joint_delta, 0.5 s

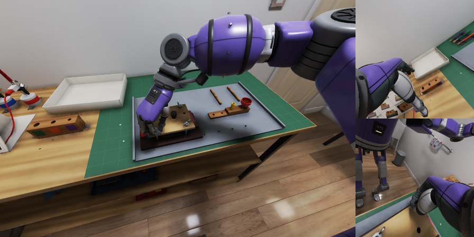R joints 129 34 -102 101 130 -64 -69, 422 -17 101, 0 0 -100, -55 83 0, 1, tips 14 39 124, 21 51 124, 4 58 125, -13 54 122. L joints 142 75 -73 106 87 -93 30, 477 353 328, 0 0 -100, -100 0 0, 96, tips 15 12 123, 21 -106 124, 4 -106 125, -13 -107 122. Torso joints 381. Base. Head -14 48. Camera 178 -19 419, 65 -16 -74, -24 -97 0

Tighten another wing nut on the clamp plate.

R577556411633377722846499t502512496i500496499m500495498r500496498 L498500499500499502500500 T501 B500500500
